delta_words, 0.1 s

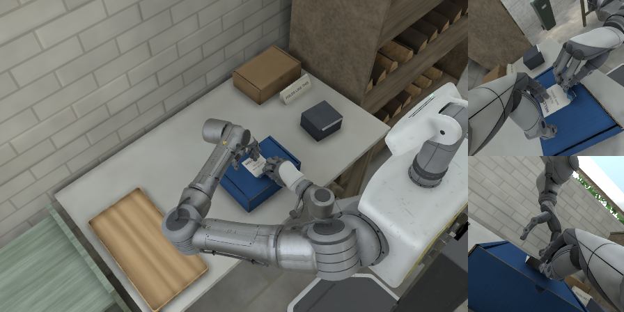R 63 1269 859, -48 67 56, -44 -74 51, 0, tips 18 47 133, 25 59 134, 7 60 134, -11 57 130. L -15 1248 887, -5 99 -11, -75 -11 -65, 59, tips 12 -13 134, 25 -88 136, 6 -88 136, -12 -89 132. Base. Camera 2173, -4 81 59, 100 4 0

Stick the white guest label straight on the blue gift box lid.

R right 0t495508497i499494498m500497499r500500500 L right 2 down 4 close 1t500500500i500500500m500500500r500499500 B500500500
